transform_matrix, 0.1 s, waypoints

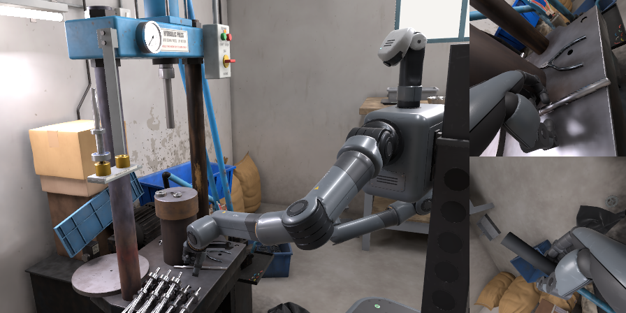R 431 -154 513, 79 -61 0, -12 -16 -98, 17, tips 17 30 124, 25 63 125, 6 64 125, -14 64 121. L 530 445 523, 17 12 -98, -81 59 -7, 12, tips 17 -28 108, 26 -70 108, 6 -44 75, -13 -40 66. Base. Camera -315 1150 1168, 66 -71 -24, -74 -67 -4
right matrix: -0.598 -0.122 0.792 0.431 -0.776 -0.162 -0.610 -0.154 0.203 -0.979 0.002 0.513; gripper: 0.017; thumb: 0.017 0.030 0.124; index: 0.025 0.063 0.125; middle: 0.006 0.064 0.125; ring: -0.014 0.064 0.121
left matrix: -0.567 -0.806 0.173 0.530 -0.800 0.588 0.118 0.445 -0.197 -0.072 -0.978 0.523; gripper: 0.012; thumb: 0.017 -0.028 0.108; index: 0.026 -0.070 0.108; middle: 0.006 -0.044 0.075; ring: -0.013 -0.040 0.066
base: 0.000 0.000 0.000

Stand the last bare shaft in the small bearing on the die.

right matrix: -0.598 -0.122 0.792 0.431 -0.776 -0.162 -0.610 -0.154 0.203 -0.979 0.003 0.512; index: 0.025 0.064 0.125; middle: 0.006 0.064 0.124
left gripper: 0.010; thumb: 0.018 -0.030 0.106; index: 0.026 -0.067 0.107; middle: 0.006 -0.044 0.073; ring: -0.013 -0.041 0.066
